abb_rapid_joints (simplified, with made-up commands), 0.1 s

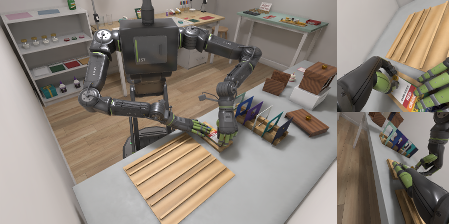R joints 59 16 -85 92 69 -36 -12, 406 136 -21, 4 23 -97, 13 96 24, 30, tips 56 104 75, 27 144 97, 4 154 102, -18 145 97, -39 121 88. L joints 72 60 -85 109 51 -57 51, 514 250 41, -1 0 -100, -99 13 1, 21, tips 15 -28 125, 23 -65 125, 6 -64 125, -10 -40 66, -22 -39 59. Torso joints 377. Base. Camera 1058 -84 683, -76 14 -63, 18 98 1
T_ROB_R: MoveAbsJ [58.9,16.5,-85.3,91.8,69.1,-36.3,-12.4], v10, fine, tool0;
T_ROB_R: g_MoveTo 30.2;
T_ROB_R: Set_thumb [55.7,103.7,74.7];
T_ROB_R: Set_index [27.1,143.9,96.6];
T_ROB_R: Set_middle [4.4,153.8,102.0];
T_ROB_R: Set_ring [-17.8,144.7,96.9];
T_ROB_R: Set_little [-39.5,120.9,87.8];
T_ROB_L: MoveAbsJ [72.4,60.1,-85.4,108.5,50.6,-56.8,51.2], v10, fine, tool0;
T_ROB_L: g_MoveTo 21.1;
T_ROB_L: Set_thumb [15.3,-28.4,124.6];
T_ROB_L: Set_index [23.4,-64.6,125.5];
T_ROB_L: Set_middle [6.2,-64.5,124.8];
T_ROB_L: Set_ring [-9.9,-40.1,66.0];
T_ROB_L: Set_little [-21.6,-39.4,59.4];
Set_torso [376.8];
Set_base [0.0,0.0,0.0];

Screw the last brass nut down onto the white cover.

T_ROB_R: MoveAbsJ [59.3,15.8,-85.8,91.0,69.0,-37.8,-11.7], v40, fine, tool0;
T_ROB_R: g_MoveTo 14.8;
T_ROB_R: Set_thumb [55.8,104.1,75.0];
T_ROB_R: Set_index [27.2,143.7,96.7];
T_ROB_R: Set_middle [4.2,145.5,111.0];
T_ROB_R: Set_ring [-16.8,143.8,98.9];
T_ROB_R: Set_little [-40.0,122.9,85.0];
T_ROB_L: MoveAbsJ [70.7,55.6,-83.6,109.9,42.0,-71.2,72.4], v200, fine, tool0;
T_ROB_L: Set_thumb [15.1,-28.6,124.6];
T_ROB_L: Set_index [23.6,-63.7,125.6];
T_ROB_L: Set_middle [6.3,-64.5,124.8];
T_ROB_L: Set_ring [-10.0,-40.1,65.7];
T_ROB_L: Set_little [-21.4,-39.4,59.4];
